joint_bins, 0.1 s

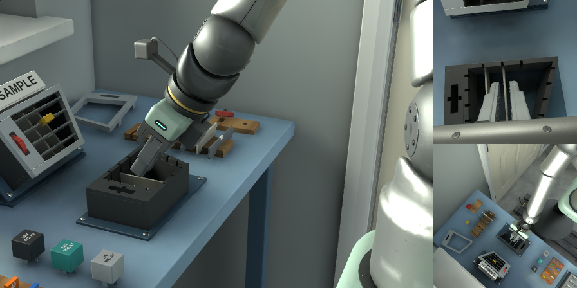R joints 71 36 46 135 38 -11 105, 464 -180 58, 53 0 -85, -1 -100 0, 13. Torso joints 503. Base. Camera 40 609 487, 34 -85 -41, -93 -38 2

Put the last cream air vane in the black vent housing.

125 118 123 127 136 133 131 29 128 128 128 128
